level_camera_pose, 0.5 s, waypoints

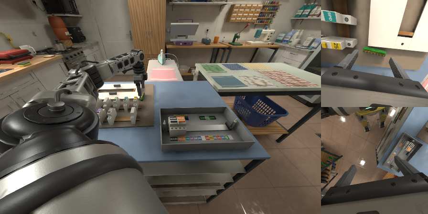R 206 -17 43, 0 100 0, -67 0 74, 110. L -124 356 613, 0 100 0, 7 0 100, 90. Base. Head 48 39. Camera 426, 0 63 78, 100 0 0
R551496261500600500433500574110 L469589403500600500507500600090 B500500500 E500500

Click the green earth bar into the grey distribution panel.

L470599403500600500507500600090 E500499
